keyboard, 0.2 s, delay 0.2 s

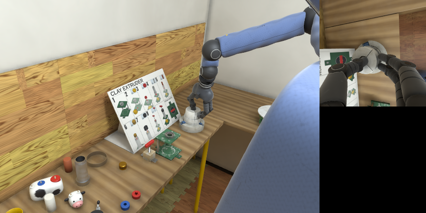R 224 613 1129, -4 95 32, 72 25 -65, 25, tips 0 -23 176, 15 23 177, -15 25 178. Camera 721, 2 47 88, 100 -4 0

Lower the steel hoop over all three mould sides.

> a26 r45 s16 i1 q6 j1 z48 thumb 0 -18 1 index 0 18 1 middle 0 17 0
